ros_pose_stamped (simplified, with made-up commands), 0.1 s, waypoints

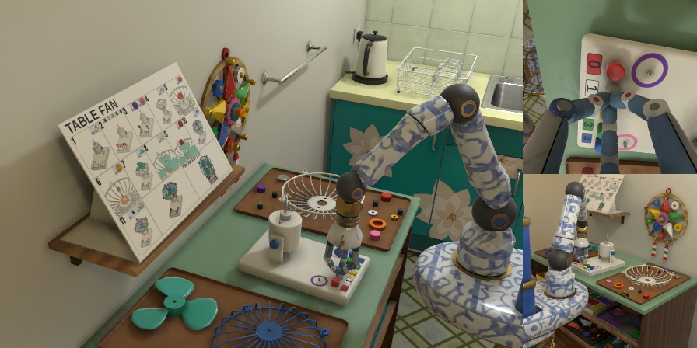R 398 233 65, 1 0 -100, 92 -40 1, 0, tips 0 -8 146, 6 4 145, -7 3 145. Base. Camera 114 1444 1007, 35 -81 -47, -91 -41 2
pose: {position: {x: 0.3976, y: 0.2327, z: 0.0655}, orientation: {x: 0.837, y: 0.547, z: 0.005, w: 0.001}}
gripper: {position: 0.0000}
thumb: {thumb_x: 0.0000, thumb_y: -0.0075, thumb_z: 0.1456}
index: {index_x: 0.0060, index_y: 0.0040, index_z: 0.1446}
middle: {middle_x: -0.0066, middle_y: 0.0033, middle_z: 0.1445}
base: {forward: 0.0000, left: 0.0000, turn_left: 0.000}

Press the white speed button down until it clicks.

pose: {position: {x: 0.3981, y: 0.2330, z: 0.0502}, orientation: {x: 0.838, y: 0.546, z: 0.002, w: 0.001}}
thumb: {thumb_x: 0.0000, thumb_y: 0.0055, thumb_z: 0.1406}
index: {index_x: -0.0060, index_y: -0.0030, index_z: 0.1396}
middle: {middle_x: 0.0094, middle_y: -0.0017, middle_z: 0.1385}
base: {forward: 0.0003, left: 0.0003, turn_left: 0.000}
